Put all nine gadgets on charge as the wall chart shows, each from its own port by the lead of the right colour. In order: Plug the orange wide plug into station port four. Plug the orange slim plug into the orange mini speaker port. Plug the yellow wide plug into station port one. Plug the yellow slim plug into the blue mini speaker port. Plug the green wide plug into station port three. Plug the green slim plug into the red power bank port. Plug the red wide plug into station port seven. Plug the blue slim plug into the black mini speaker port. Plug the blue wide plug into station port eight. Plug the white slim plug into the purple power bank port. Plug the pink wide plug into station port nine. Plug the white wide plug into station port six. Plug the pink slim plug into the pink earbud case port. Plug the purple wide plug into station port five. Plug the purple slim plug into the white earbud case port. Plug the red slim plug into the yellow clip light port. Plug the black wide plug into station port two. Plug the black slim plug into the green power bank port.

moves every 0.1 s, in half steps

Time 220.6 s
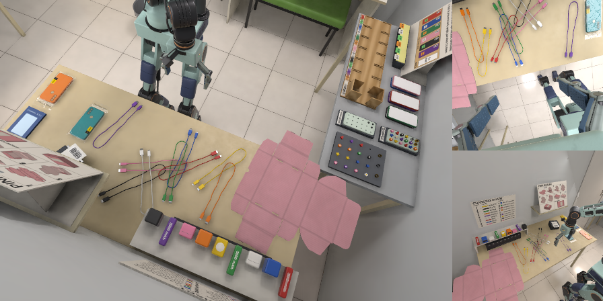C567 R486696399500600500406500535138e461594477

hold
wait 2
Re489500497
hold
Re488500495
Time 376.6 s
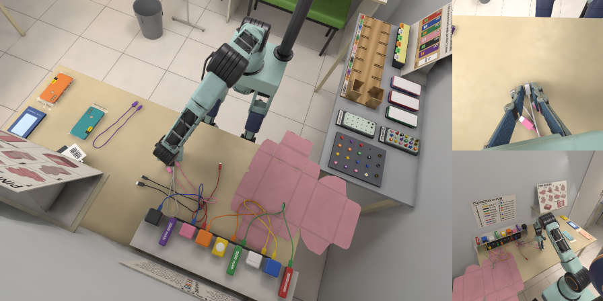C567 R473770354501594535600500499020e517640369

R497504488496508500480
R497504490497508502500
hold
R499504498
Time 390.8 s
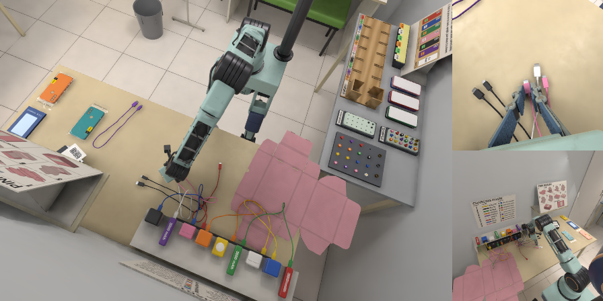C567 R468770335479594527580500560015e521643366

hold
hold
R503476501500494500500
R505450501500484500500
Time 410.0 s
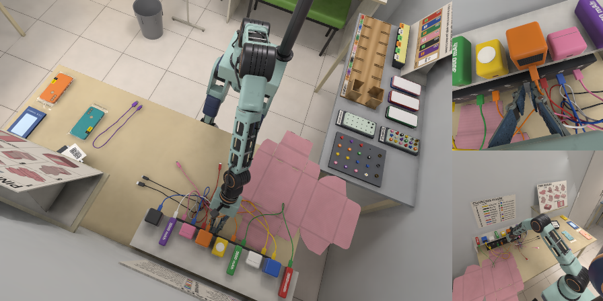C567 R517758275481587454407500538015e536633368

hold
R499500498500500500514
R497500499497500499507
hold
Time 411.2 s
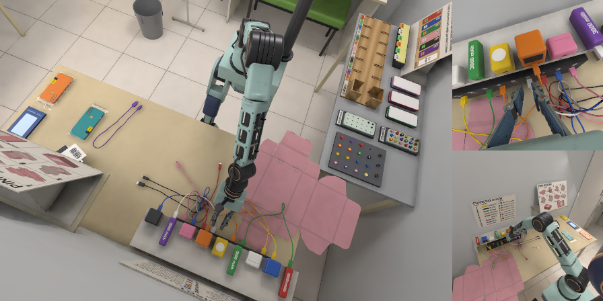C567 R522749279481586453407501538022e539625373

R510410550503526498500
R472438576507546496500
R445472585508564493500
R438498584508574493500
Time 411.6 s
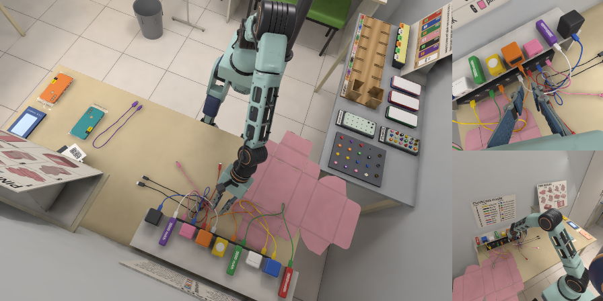C567 R518734293471588463423501564022e544614384

R433510585508580493500e504500500
R431510584507582492500
R430510582504580491500
R434512582504580491500
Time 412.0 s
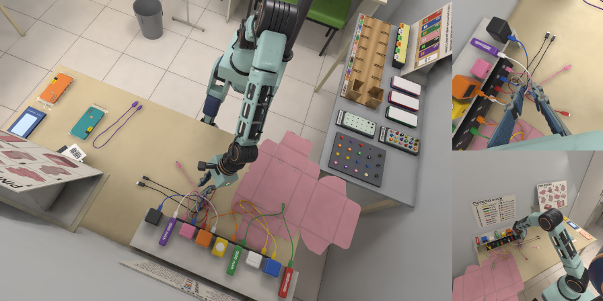C567 R503736311462592488473502596022e543614384

R437512583502578492500
R435512584501578490500
R436512581498578489500
R436516581497580490500
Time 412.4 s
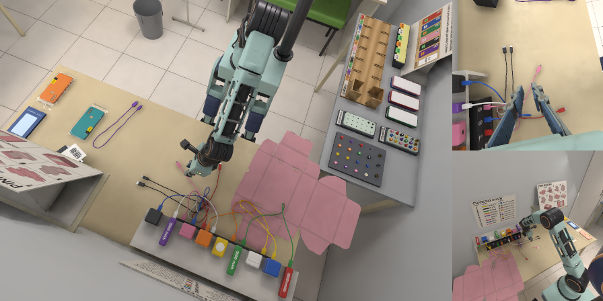C567 R489739328469594509532501595022e537615383

R443532572495578491500
R451554563496574493500
R463580544497560495500
R482592522496540498500
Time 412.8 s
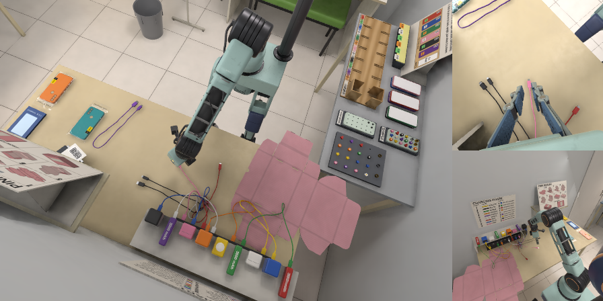C567 R478750341483596520576500565022e528622378

R493576508497520499500
R499552503
R500528500
R500514500e490506499
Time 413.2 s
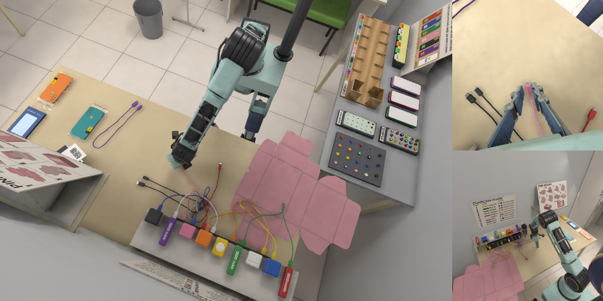C567 R478763343485597521582500558022e525629373

Re492500502
hold
R502500499
hold
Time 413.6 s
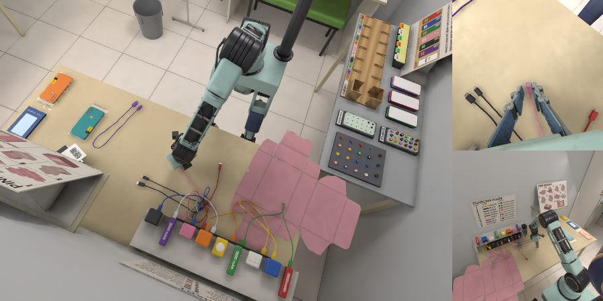C567 R478764343485597520581500558022e524629373

hold
hold
R506504503491502512492
R513506506484504525500
R516506507485504522500
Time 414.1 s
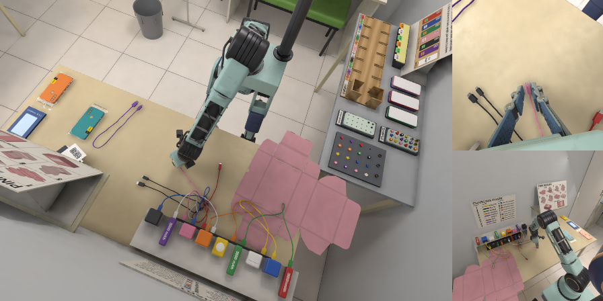C567 R479765343477596515582511556015e531628373

R511508503490504515500
R504510502
R503508501
R501504502
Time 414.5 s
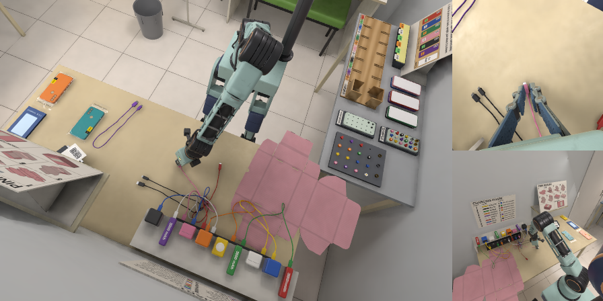C567 R480766344471595511582519554014e537628371

hold
hold
hold
hold
R499504498500498500500
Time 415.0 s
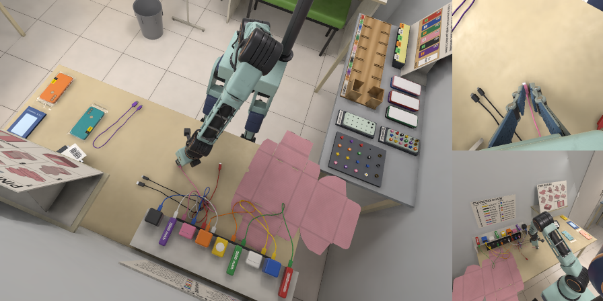C567 R481766344471595511582519554014e537628371

R497506499501498502500
R496506498
R495504496
R494504497
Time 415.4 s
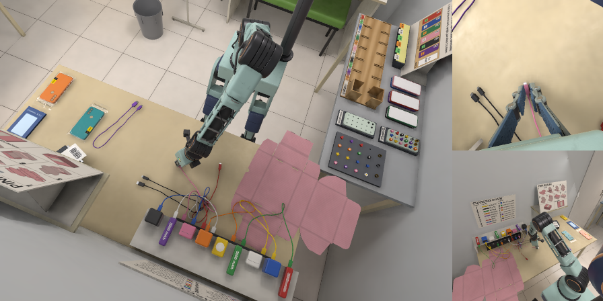C567 R480768344470595512581519555014e537629370

R494506497
R496506498
R496506498
R499506498
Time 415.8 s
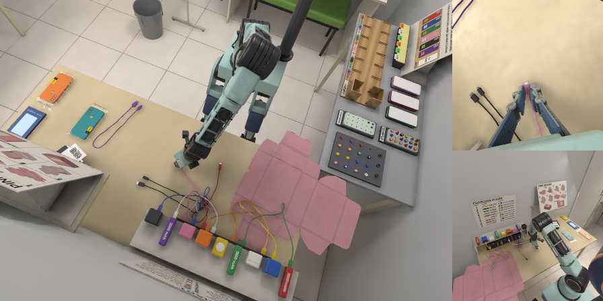C567 R479769343470595512581519555014e536630370

R500506500
hold
hold
hold
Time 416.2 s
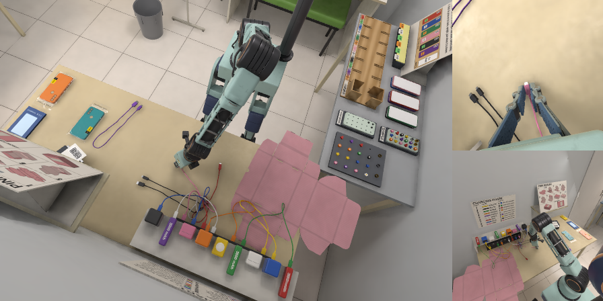C567 R479770343470595512581519555014e536631369

R500500500500500500504
hold
R500496500
R500486500497500499500
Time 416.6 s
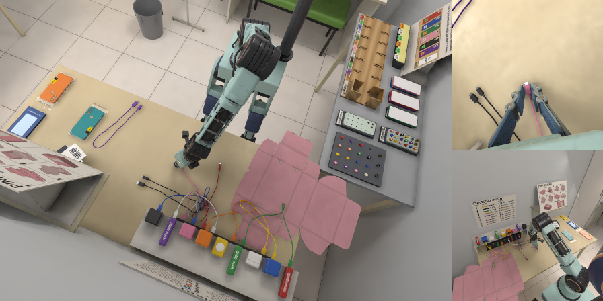C567 R479769343470595511581519555018e536631369

R499480503
R501480509
R501488509
R500494504
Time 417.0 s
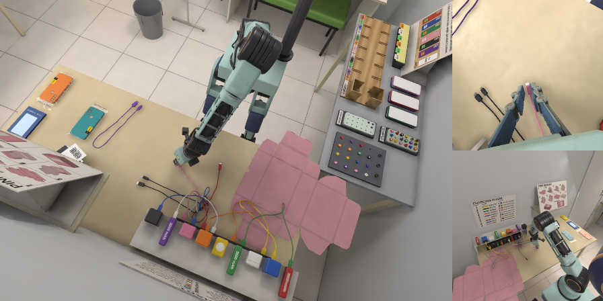C567 R479765344470595510581520555018e536627372

hold
hold
R506500503503500501496
R512500505
R509502504
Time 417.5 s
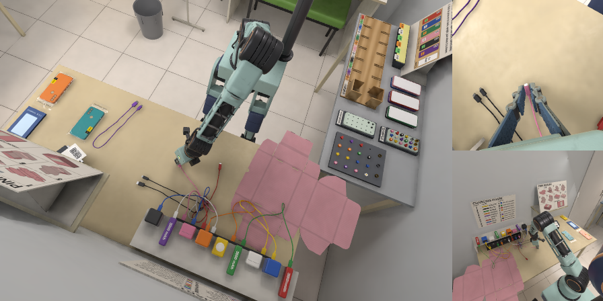C567 R480765345470595512581519555014e537627372

R505504501
R503508501
R503508501
hold
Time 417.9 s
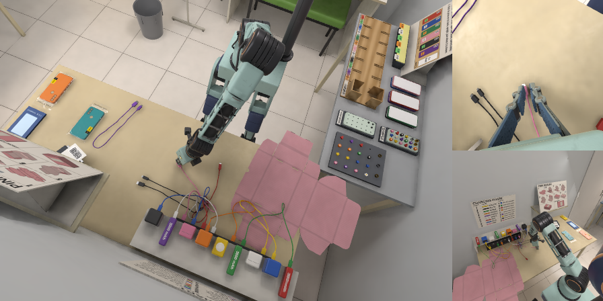C567 R481767345470595512581519555014e538628371

hold
hold
hold
R497504499
R495506499499500498500
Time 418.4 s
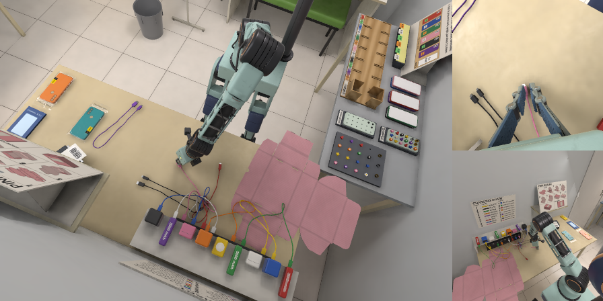C567 R481767345470595511581519555014e538628371

R495504499
R496502498
R498504497
R496506498
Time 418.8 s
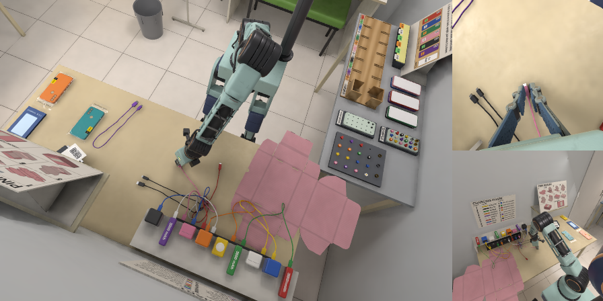C567 R480768345471595511581519555014e536629371

R495506499
R497506499
R500506500
hold
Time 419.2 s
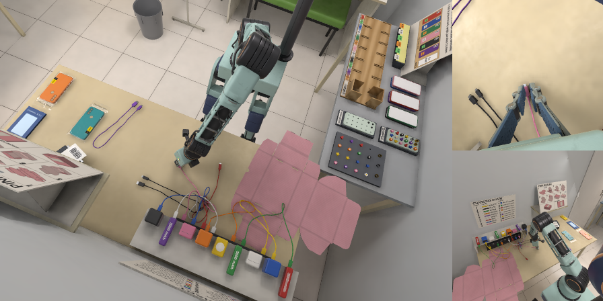C567 R479769345471595511581519555014e536630370

hold
hold
R500500500500500500503
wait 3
R501500502500500500503
R501500502500500500503
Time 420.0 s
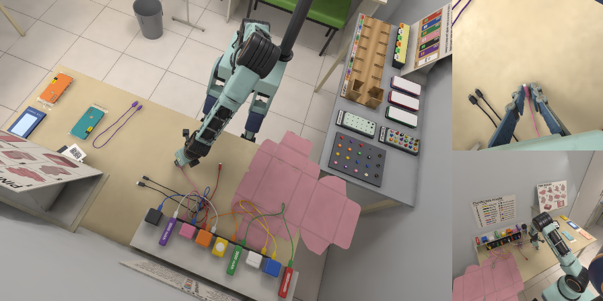C567 R479769345471595511581519555017e536630370

R500500500500500500495
hold
hold
hold
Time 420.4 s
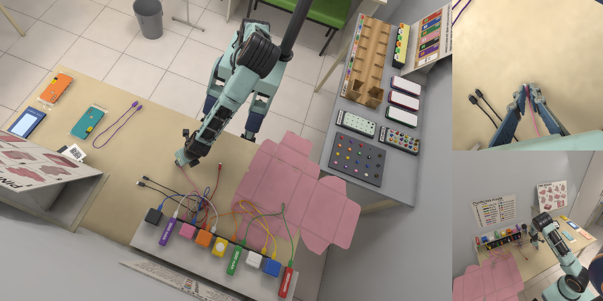C567 R479769345471595511581519555012e536630370

hold
hold
R502500499
R502500496500500500504
R501502495
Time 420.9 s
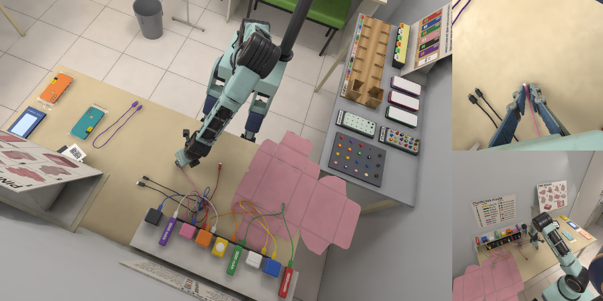C567 R480769344471595511581519555015e536630370

R501502495
R501500495500500500497
R500500493
R500502493
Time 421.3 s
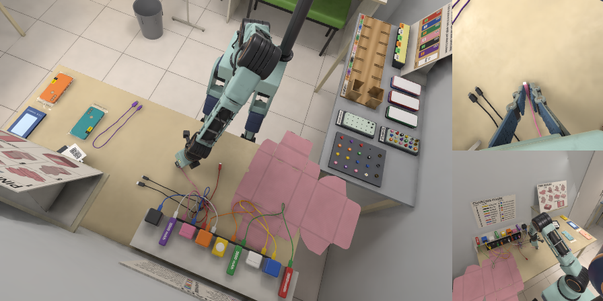C567 R480769343471595511581519555013e536630370

R499502494
R498502492
R498502492
hold
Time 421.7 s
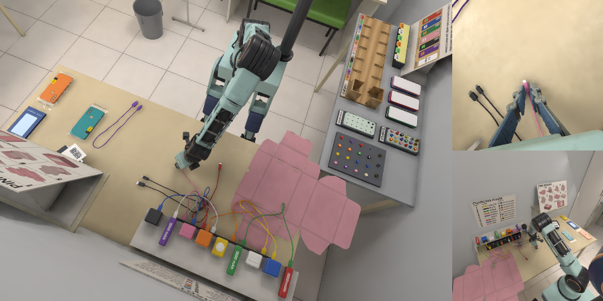C567 R480769342471595511581519555013e536631369

R499502498
hold
hold
hold
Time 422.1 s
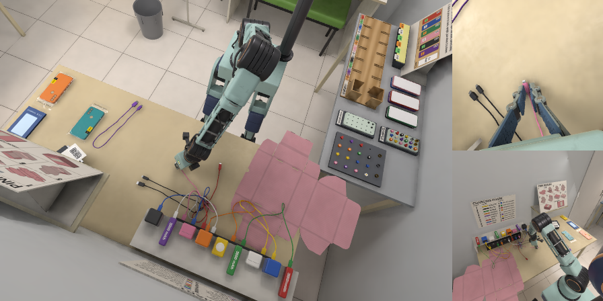C567 R479769341471595511581519555013e536631369

hold
hold
hold
hold
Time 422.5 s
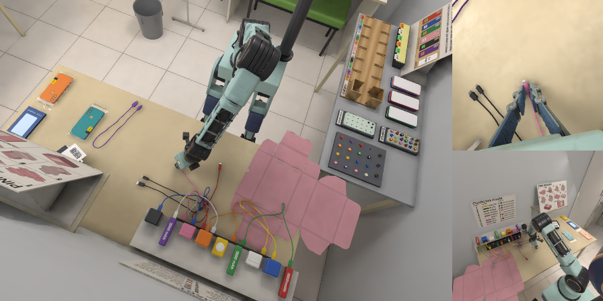C567 R479769341471595511581519555013e536631369

R497500499
R496500498
R496500498
R497500499
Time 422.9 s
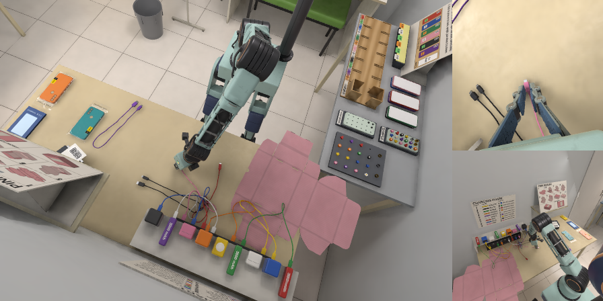C567 R479769341471595511581519555013e536631369

R497502499502498499500
R499502498504498495500
R497504499508500491500
R496504498509500488500
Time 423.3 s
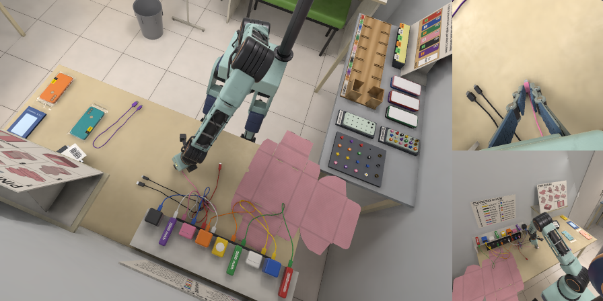C567 R478770341475596515582512556013e532632369

R496504498508500486500
R500500500498500504500
hold
hold
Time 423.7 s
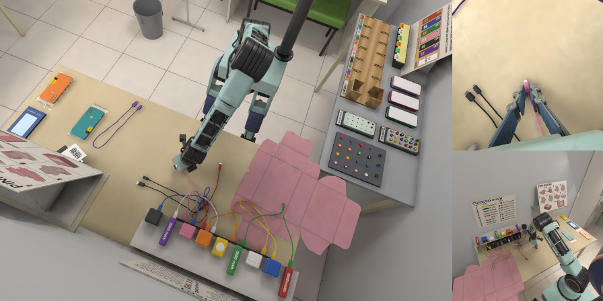C567 R479770341475596515582513556013e532633369

hold
hold
hold
R500500500500500500487
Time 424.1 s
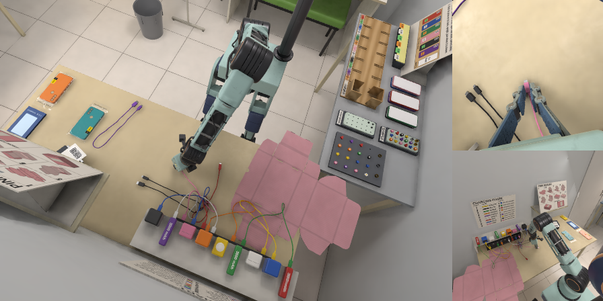C567 R478770341475596515582513556013e532633369

hold
hold
hold
hold
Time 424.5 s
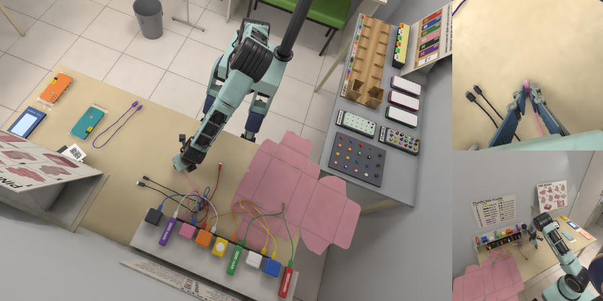C567 R478770341475596515582513556011e532633369

hold
R506476494501494497500
R513450486504484495500
R521432476506464494500
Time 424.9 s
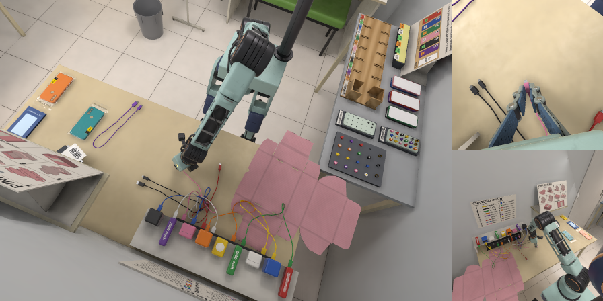C567 R480763339475596514577510564011e532629371

R528428468506442494500
R531430466507430496500
R533436465507426496500
R533444460507426496500
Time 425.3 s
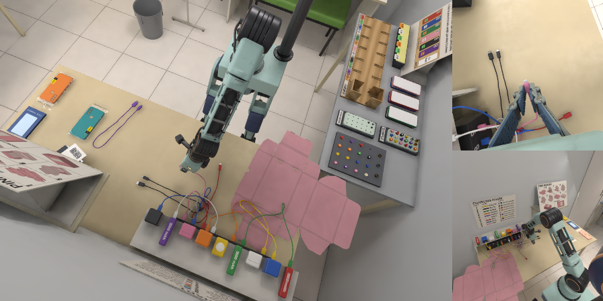C567 R487748331473596505533505594011e534618380

R534448455508424498500
R532460451506424499500
R532466447506424499500
R528476445507424500500
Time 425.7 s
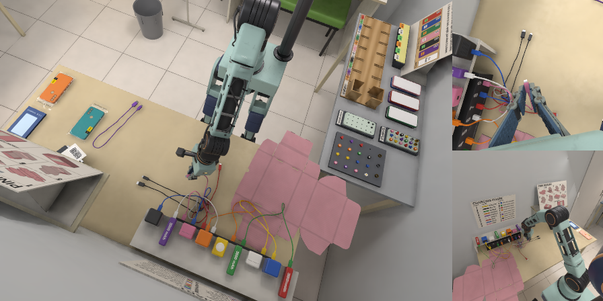C567 R494739320474596494477500597011e533613386

R529484442505424501500e473500509
R526492441503424501500e466504506
R524494438503422501500
R521498428504424502500
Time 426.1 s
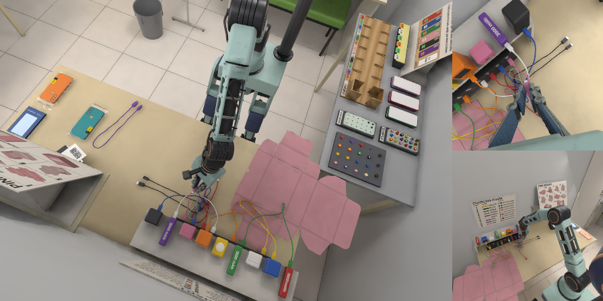C567 R500737307479596483427496569011e527614387

R515502418502430503500
R501510409502446503500
R487514413502466503500
R485512437500482504500
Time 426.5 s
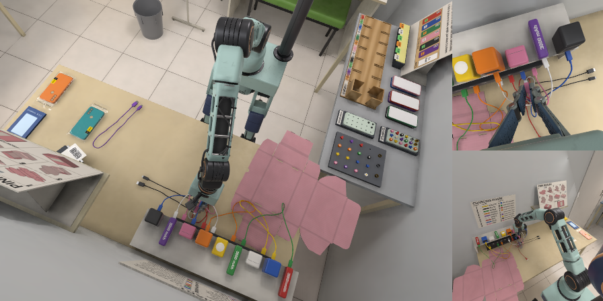C567 R500739289484596479408493539011e520624379

R490506467
R494502482498500504500
R495502487
R496502489
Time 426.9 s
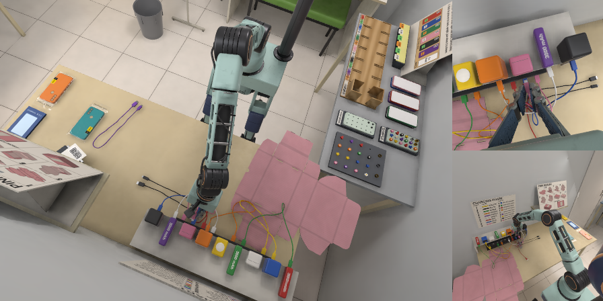C567 R498740285482596478408491538011e520628376

R496500493
R498500497500500500500
hold
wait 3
R499500498
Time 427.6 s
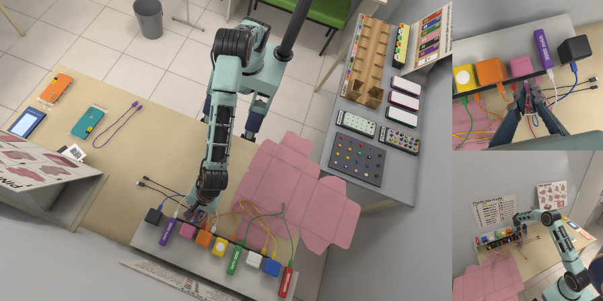C567 R498740284482596478408491538011e519629375

R500500496
R499500494
R498500492500498500500
R498500492
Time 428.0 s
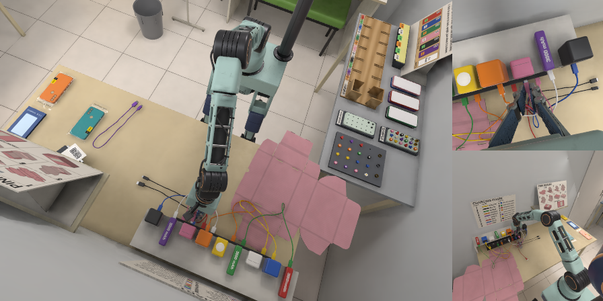C567 R498740283482596478408491538011e519630374

R498500492
R498500492
R497500490
R497500490
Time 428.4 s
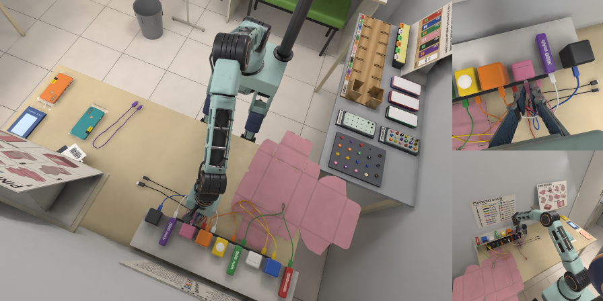C567 R497740281482596478408491538011e519632373

R496500489
R495500487
R494500485
R493500483498500501500
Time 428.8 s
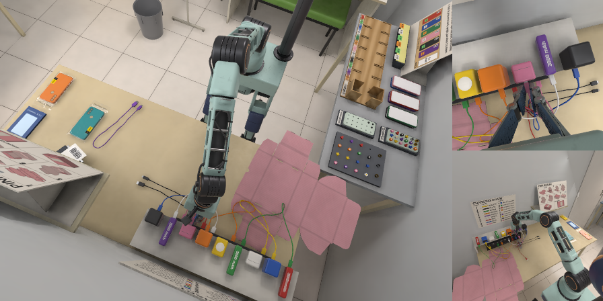C567 R497740280482596479408491538011e519634372

R493500483
R493500481
R499502498500500500500
R499502498497500502500
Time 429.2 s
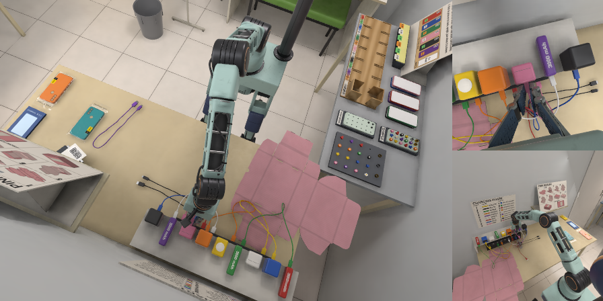C567 R496740280483597481408491538011e519635371

hold
hold
hold
hold
R500500500500500500500
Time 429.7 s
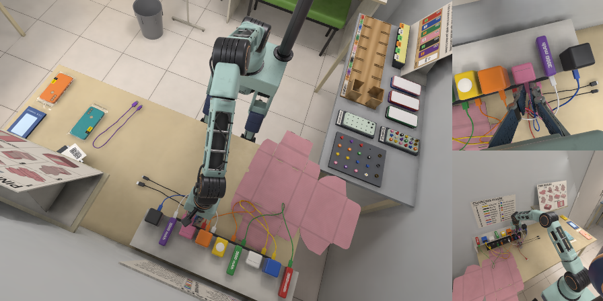C567 R496740280482596480408491538011e519634372

hold
hold
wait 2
R500500500500500500514
R500500500500500500510
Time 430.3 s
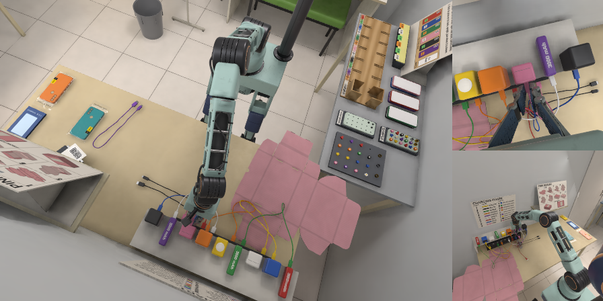C567 R496740280482596480408491538011e519634372

hold
hold
R502492508
R506474522497500499500
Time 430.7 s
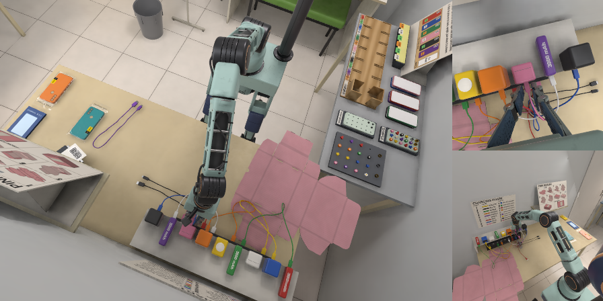C567 R497739280482596480408491538021e519633372

R498460545497504499500
R480462577499512498500
R458474598499526498500
R445488605499542498500
